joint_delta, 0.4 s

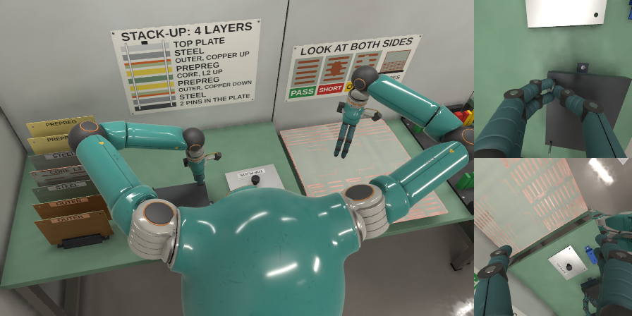R joints 74 90 -48 114 103 -97 -111, 393 -344 271, 1 1 -100, -91 42 -1, 126, tips 0 -75 146, 12 74 147, -12 74 147. L joints 92 57 -92 117 -103 66 -93, 415 131 87, 13 -5 -99, -99 -8 -13, 0, tips 0 7 145, 12 -8 147, -12 -4 145. Torso joints 478. Base. Camera -394 135 1115, 65 -11 -75, -13 -99 3

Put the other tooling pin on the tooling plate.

Ri500500500m500500500 L488496495496484490502500t500496498i500506498m500500500
